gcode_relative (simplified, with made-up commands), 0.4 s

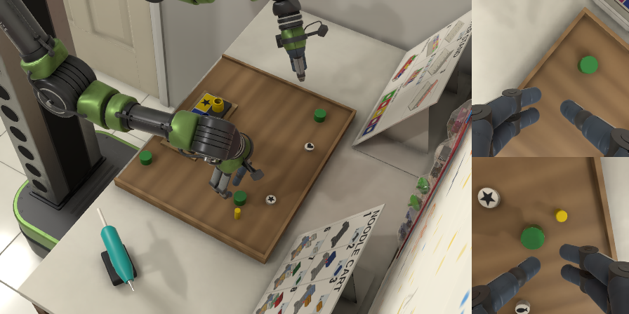R 605 -117 91, -2 -5 -100, -22 -97 5, 19, tips 0 -19 146, 12 18 147, -12 17 146. L 593 259 134, 21 15 -97, 56 -83 0, 19, tips 0 19 146, 12 -18 147, -12 -18 146. Base. Camera 962 -787 1201, -28 54 -80, 87 50 3

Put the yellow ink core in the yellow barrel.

T1 G91 G1 X23.8 Y-16.0 Z-12.8 A0.2 B0.0 C0.3 S19.2
T2 G91 G1 X0.2 Y-0.3 Z-0.1 A0.0 B0.0 C0.0 S19.7
